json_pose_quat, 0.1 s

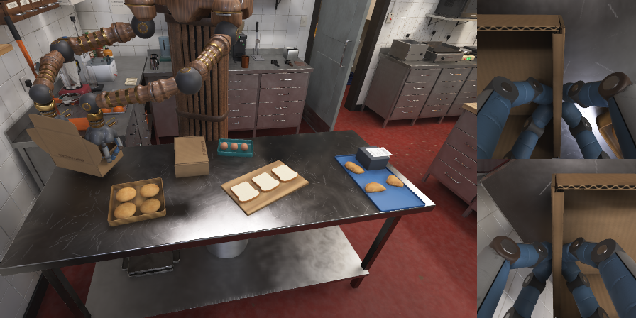R 683 -408 976, 0 0 -100, 71 71 0, 10, tips 0 -16 178, 15 2 177, 3 13 178, -13 -4 177. L 682 -159 975, 0 0 -100, -71 70 0, 13, tips 0 18 175, 15 -1 174, 2 -15 173, -16 2 174. Base. Camera 1481 674 1723, -78 -19 -59, -26 96 4
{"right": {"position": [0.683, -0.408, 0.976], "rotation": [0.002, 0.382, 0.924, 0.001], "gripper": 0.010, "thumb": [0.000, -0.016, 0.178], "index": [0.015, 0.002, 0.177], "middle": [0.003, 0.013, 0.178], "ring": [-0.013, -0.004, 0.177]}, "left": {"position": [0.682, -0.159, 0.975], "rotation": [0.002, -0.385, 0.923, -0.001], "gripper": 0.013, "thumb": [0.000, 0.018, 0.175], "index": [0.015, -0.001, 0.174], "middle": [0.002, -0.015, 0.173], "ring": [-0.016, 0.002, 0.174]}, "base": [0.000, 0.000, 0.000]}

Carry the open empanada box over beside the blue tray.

{"right": {"position": [0.677, -0.408, 1.018], "rotation": [0.000, 0.382, 0.924, 0.002], "gripper": 0.000, "thumb": [0.000, -0.003, 0.170], "index": [-0.002, -0.006, 0.167], "middle": [-0.006, -0.006, 0.166], "ring": [0.002, 0.006, 0.168]}, "left": {"position": [0.676, -0.159, 1.017], "rotation": [0.001, -0.384, 0.923, 0.001], "gripper": 0.000, "thumb": [0.000, 0.013, 0.172], "index": [0.007, 0.005, 0.169], "middle": [-0.004, -0.008, 0.169], "ring": [-0.005, -0.005, 0.168]}}
